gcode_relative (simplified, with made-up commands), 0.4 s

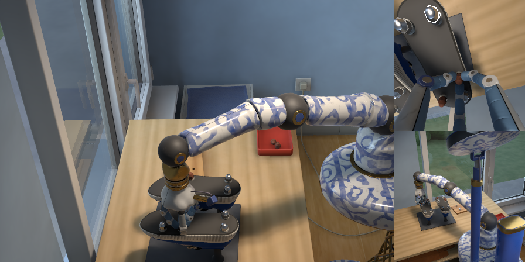R 625 304 173, 0 0 -100, 75 66 0, 11, tips 0 -14 145, 12 5 145, -11 8 145. Base. Camera 473 1354 1278, 7 -80 -60, -100 -5 -6

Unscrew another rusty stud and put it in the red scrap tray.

G91 G1 X0.3 Y0.7 Z1.1 A-0.1 B0.0 C50.3 S0.0
M100 (index) -0.9 0.7 -0.8
M100 (middle) -1.1 -0.7 -0.1
